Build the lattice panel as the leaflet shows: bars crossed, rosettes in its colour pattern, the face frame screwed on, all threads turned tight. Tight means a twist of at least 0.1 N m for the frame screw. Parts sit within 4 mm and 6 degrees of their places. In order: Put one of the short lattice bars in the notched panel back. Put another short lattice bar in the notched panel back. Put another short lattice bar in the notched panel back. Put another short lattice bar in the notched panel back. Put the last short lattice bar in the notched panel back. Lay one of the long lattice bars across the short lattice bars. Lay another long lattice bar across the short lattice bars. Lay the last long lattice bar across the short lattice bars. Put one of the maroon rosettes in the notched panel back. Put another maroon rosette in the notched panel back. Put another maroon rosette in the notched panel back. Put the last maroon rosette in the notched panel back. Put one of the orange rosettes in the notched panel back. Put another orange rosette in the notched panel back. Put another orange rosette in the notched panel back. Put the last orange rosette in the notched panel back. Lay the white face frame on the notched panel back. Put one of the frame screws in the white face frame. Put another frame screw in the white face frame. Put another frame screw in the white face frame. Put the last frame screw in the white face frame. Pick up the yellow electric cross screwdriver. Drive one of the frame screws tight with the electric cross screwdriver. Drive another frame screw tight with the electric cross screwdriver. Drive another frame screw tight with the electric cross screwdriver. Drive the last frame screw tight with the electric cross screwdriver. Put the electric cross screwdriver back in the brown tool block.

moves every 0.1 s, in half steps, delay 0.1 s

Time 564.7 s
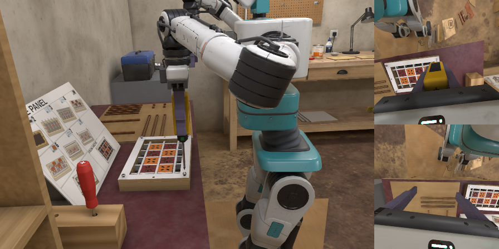C521 R506546550500600500490500401128e542492615 L496571423500600500500500400042e532523360

L500498500
hold
L497500499
L495504498
hold
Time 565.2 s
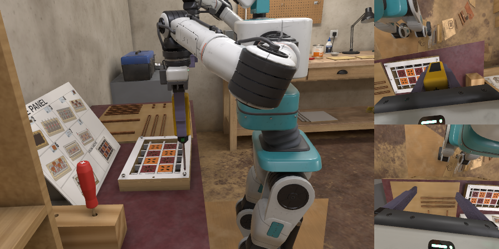C521 R506546551500600500490500401128e542492615 L496571423500600500500500400042e532523360

hold
L500498500
hold
L500500500
L500504500
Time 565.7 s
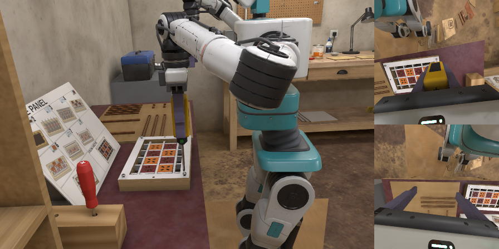C521 R506546551500600500490500401128e542492615 L496572422500600500500500400042e532524360

L502510499
L502512499
L500512500
L500514500
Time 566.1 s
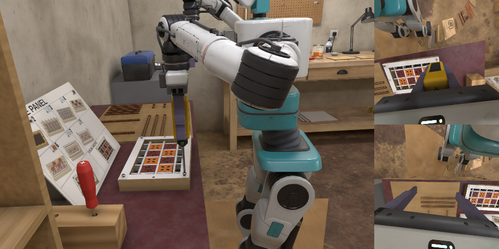C521 R507546551500600500490500401128e542492615 L496573422500600500500500400042e533524359

hold
hold
L500516500
hold
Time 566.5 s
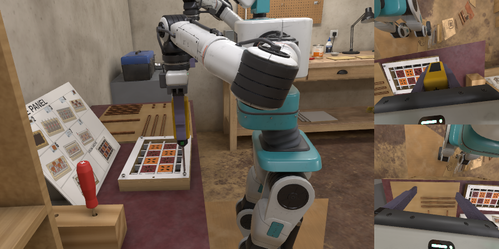C521 R507546551500600500490500401128e542492615 L496573422500600500500500400042e532524359

L500514500
hold
hold
L500514500
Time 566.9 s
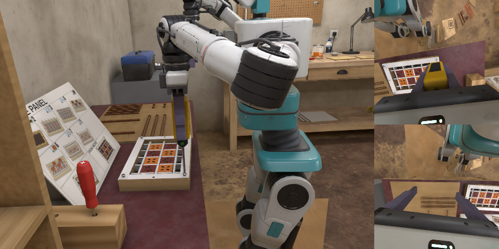C521 R507546551500600500490500401128e542492615 L496573422500600500500500400042e532524359

hold
L500514500
hold
L500514500
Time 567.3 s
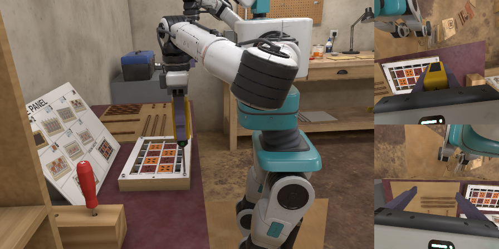C521 R507546551500600500490500401128e542492615 L496573422500600500500500400042e532524359

hold
L500514500
hold
L499516498
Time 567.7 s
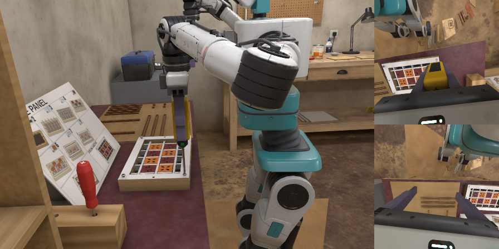C521 R507546551500600500490500401128e542492615 L496574422500600500500500400042e532524359

hold
hold
L500514500
hold
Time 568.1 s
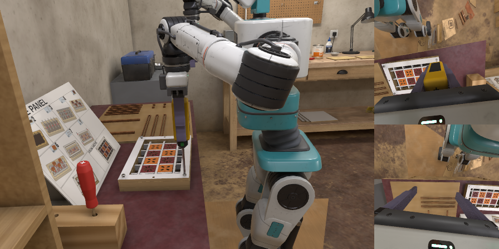C521 R507546551500600500490500401128e542492615 L496574422500600500500500400042e533524359

L500514500
L500516500
hold
hold
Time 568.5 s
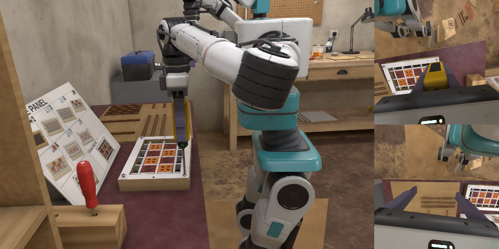C521 R507546551500600500490500401128e542492615 L496574422500600500500500400042e533524359

L500514500
L500516500
hold
hold
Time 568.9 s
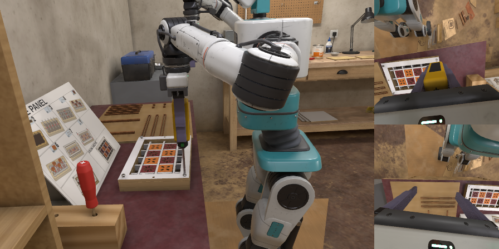C521 R507546551500600500490500401128e542492615 L496574422500600500501500400042e533524359

hold
hold
hold
hold
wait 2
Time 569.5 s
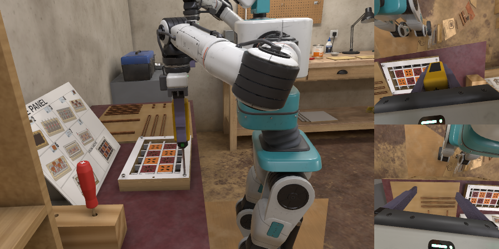C521 R507546551500600500490500401128e542492615 L496574422500600500502500400042e533524359

hold
hold
hold
L500518500
hold
L500516500
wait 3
L500516500500506500500
L500516500500508500500
hold
L500518500
hold
L500516500
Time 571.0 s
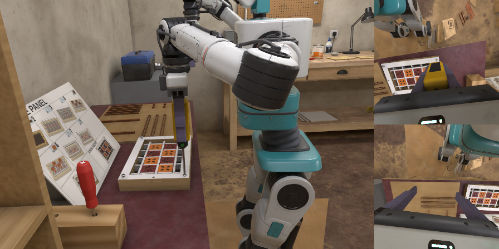C521 R507546551500600500490500401128e542492615 L496574422500600500500500400042e533524359

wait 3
L500508500500502500500
L500500500500498500500
L500498500500496500500
L500496500500494500500
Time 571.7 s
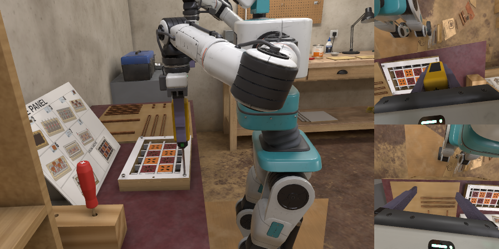C521 R506546551500600500490500401128e542492615 L496574422500600500502500400042e533524359

L500492500500492500500
L501488502500492500500
L501484508
L500482513500498500500
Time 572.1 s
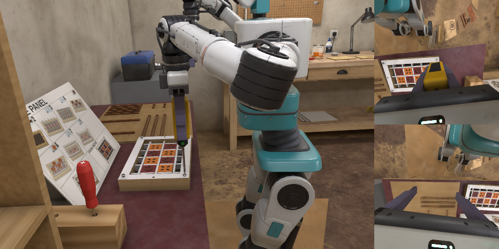C521 R506546550500600500490500401128e542492615 L496573423500600500507500400042e532524359

L500488511
hold
hold
hold
L500490513501500502500
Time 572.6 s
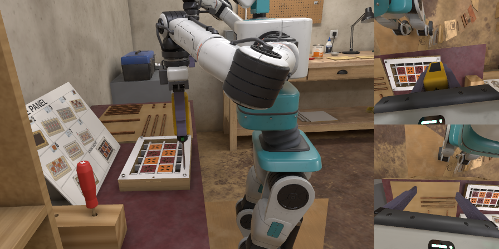C521 R506546551500600500490500401128e542492615 L496571424500600500507500400042e530524360

L501480532503500501500
L502470561510502503500
L503466586515502505500
L504464601514502504500
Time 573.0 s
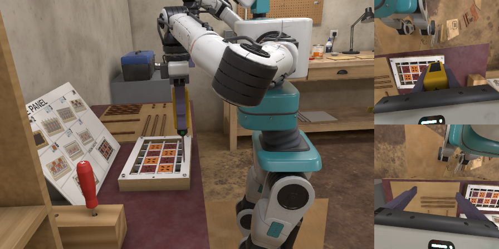C521 R506546551500600500490500401128e542492615 L496567431499600503507503400042e524523363

L503466605511504500500
L503470605501504497500e406466582
L504474602492504496500
L504478601488504496500e417448614
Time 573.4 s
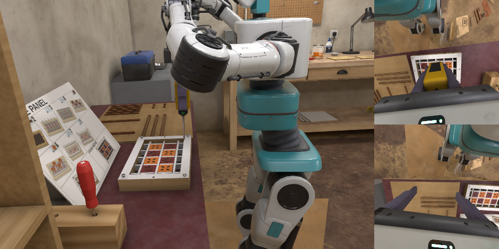C521 R506546550500600500490500401128e542492615 L496560453498600509504509401042e506518377

L502486601489504498500e437442617
L502502601492504501500e451460613
L502518601496504501500e460484603
L500540591e469506587
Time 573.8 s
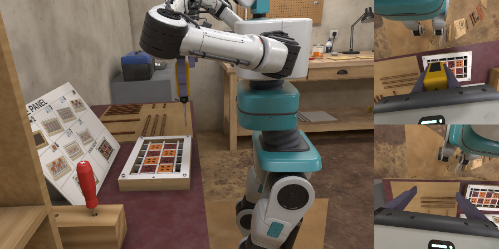C521 R506546551500600500490500401128e542492615 L497558475500600500502500400042e490507403

L501556574502502499500e478518563
L501554544
L500540519
L501520504
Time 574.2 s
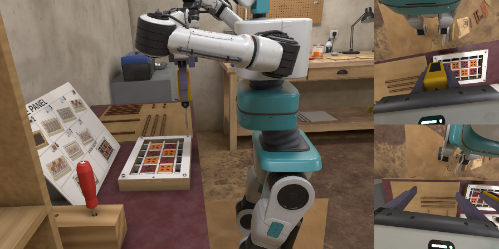C521 R506546551500600500490500401128e542492615 L497568491500600499500499400042e485509418

hold
hold
L500498500
L500500500
L501502502
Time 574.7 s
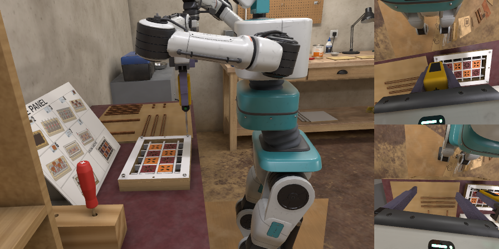C521 R506546551500600500490500401128e542492615 L497571492500600500500500400042e484511418

L503502501
L503500501
hold
hold
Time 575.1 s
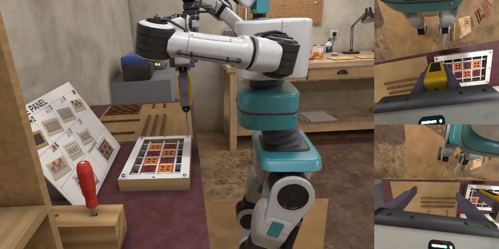C521 R506546551500600500490500401128e542492615 L497572492500600500500500400042e484511418

L500500500
L500504500
L500510500
L499510498
L500508500
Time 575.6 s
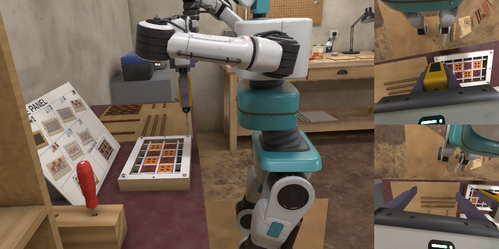C521 R506546551500600500490500401128e542492615 L497573492500600500500500400042e484512419

L500510500
L500514500
L500516500
hold
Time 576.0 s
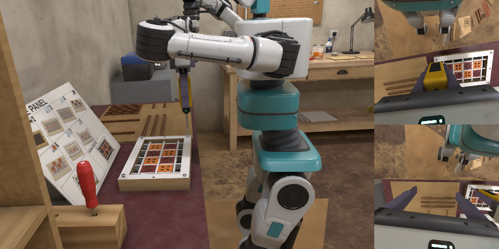C521 R507546551500600500490500401128e542492615 L497573492500600500500500400042e484512419

L500516500
hold
L500516500
L500516500
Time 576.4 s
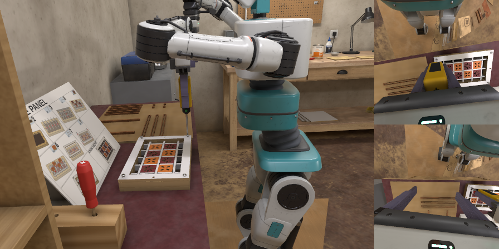C521 R507546551500600500490500401128e542492615 L497573492500600500500500400042e484512419

L500516500
L500516500
L500516500
L500516500
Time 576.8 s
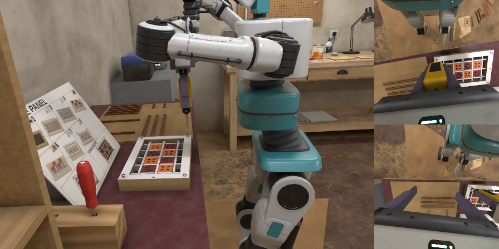C521 R507546551500600500490500401128e542492615 L497573492500600499500499400042e484512419

L500516500
L500518500
hold
hold
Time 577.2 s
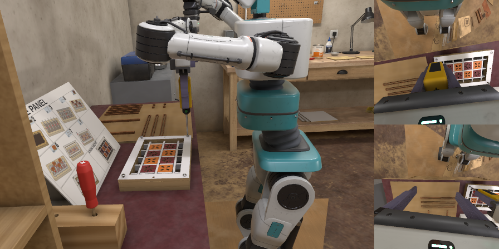C521 R507546551500600500490500401128e542492615 L497574492500600499500499400042e484512419

hold
hold
hold
L500516500
